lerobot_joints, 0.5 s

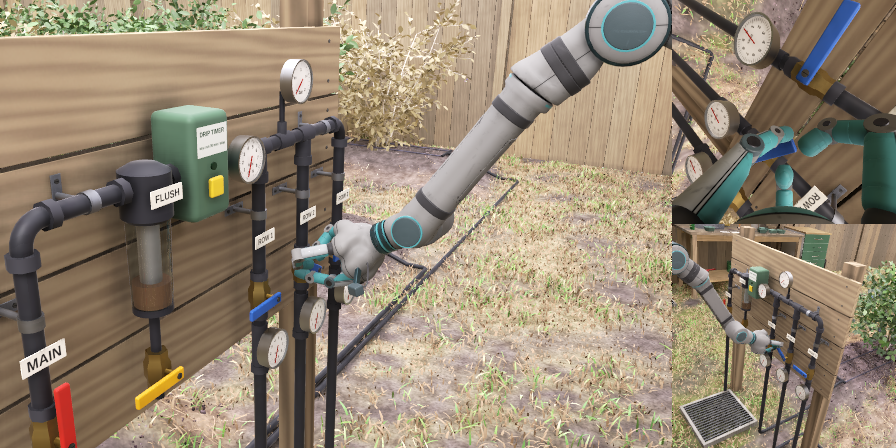R joints 82 30 52 64 8 -24 -5, 38 -778 744, 5 -85 -53, 3 -53 85, 22, tips 0 5 176, 25 15 132, -25 14 132. Camera 1044 -213 1242, -85 -42 -32, -45 89 3
{"j1.pos": 82.4, "j2.pos": 30.1, "j3.pos": 51.8, "j4.pos": 64.2, "j5.pos": 8.3, "j6.pos": -24.4, "j7.pos": -5.2, "grip.pos": 12, "thumb_x.pos": 0.0, "thumb_y.pos": 5.0, "thumb_z.pos": 176.0, "index_x.pos": 25.1, "index_y.pos": 14.6, "index_z.pos": 132.3, "middle_x.pos": -24.6, "middle_y.pos": 14.4, "middle_z.pos": 132.2}

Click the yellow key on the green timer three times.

{"j1.pos": 75.7, "j2.pos": 18.2, "j3.pos": 52.1, "j4.pos": 76.8, "j5.pos": 25.7, "j6.pos": -26.8, "j7.pos": -16.8, "grip.pos": 11, "thumb_x.pos": 0.0, "thumb_y.pos": 0.8, "thumb_z.pos": 178.6, "index_x.pos": 24.7, "index_y.pos": 14.3, "index_z.pos": 131.7, "middle_x.pos": -24.7, "middle_y.pos": 14.5, "middle_z.pos": 132.1}
